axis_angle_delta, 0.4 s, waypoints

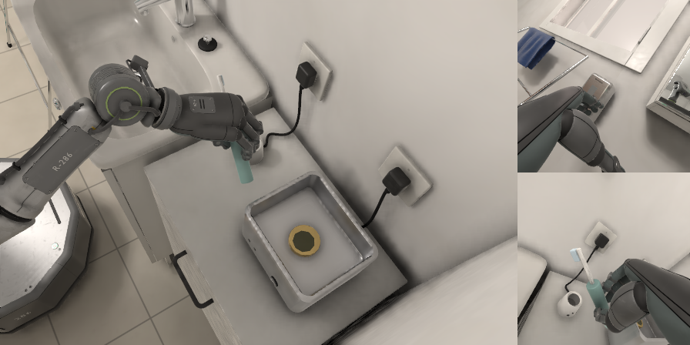R 662 -451 128, 28 -15 -95, 88 -34 32, 20, tips 18 37 147, 26 76 150, 5 74 149, -15 70 145, -33 72 130. L 655 237 330, 88 -46 -12, -47 -80 -37, 114, tips 18 13 147, 25 -124 148, 5 -124 149, -15 -125 145, -33 -123 122. Camera 434 -794 762, 32 36 -88, 84 -53 9

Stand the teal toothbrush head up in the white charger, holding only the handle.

right position: 2.8 1.1 1.8; rotation: 0.83 -0.38 -0.40 33.0; gripper: 0.4; thumb: 0.2 1.8 -0.6; index: -0.1 -1.4 -0.4; middle: 0.1 -0.6 -0.2; ring: 0.0 0.0 0.0; little: 0.0 0.0 0.0
left position: 0.0 0.0 0.0; rotation: -0.73 -0.64 0.26 0.1
